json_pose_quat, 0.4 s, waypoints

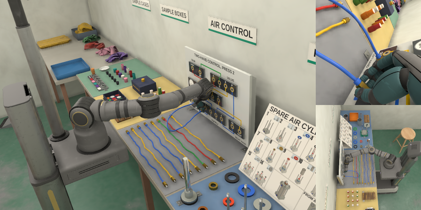R 636 50 83, 28 0 -96, 2 100 0, 10, tips 14 27 104, 18 50 105, 3 49 105. Base. Camera -78 -1128 881, 33 82 -48, 89 -43 -12
{"arm": {"position": [0.636, 0.050, 0.083], "rotation": [0.140, 0.008, 0.990, 0.000], "gripper": 0.010, "thumb": [0.014, 0.027, 0.104], "index": [0.018, 0.050, 0.105], "middle": [0.003, 0.049, 0.105]}, "base": [0.000, 0.000, 0.000]}

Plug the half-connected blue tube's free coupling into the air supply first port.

{"arm": {"position": [0.637, 0.049, 0.089], "rotation": [0.141, 0.009, 0.990, 0.000], "gripper": 0.000, "thumb": [0.012, 0.034, 0.102], "index": [0.017, 0.046, 0.104], "middle": [0.003, 0.046, 0.103]}}
